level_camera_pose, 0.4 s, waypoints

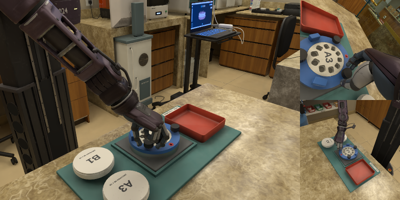R -3 361 480, -1 100 0, 100 1 -4, 33, tips 13 16 104, 20 62 105, 5 61 105, -9 35 50, -18 34 45. Base. Camera 427, 0 45 89, 100 0 0
R499590370499600500600501496033t500500500i500500500m500500500r500500500l500500500 B500500500

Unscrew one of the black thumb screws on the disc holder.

R500590370499600500589501454032t499500500i500501500r500500503l500499503
